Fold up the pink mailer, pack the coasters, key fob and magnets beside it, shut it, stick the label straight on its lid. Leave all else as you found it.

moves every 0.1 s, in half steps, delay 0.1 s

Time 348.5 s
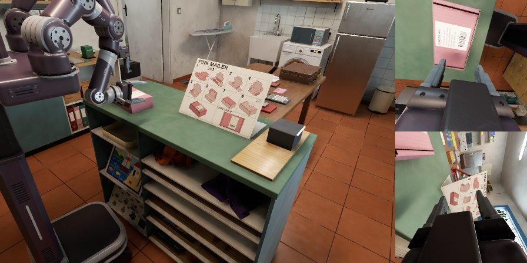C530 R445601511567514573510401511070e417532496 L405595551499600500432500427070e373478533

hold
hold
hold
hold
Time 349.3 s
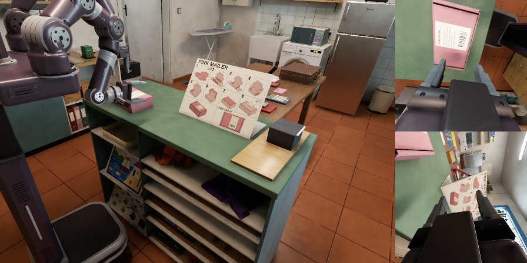C530 R445601511567514573510401511070e417532496 L405595551499600500432500427070e373478533

done
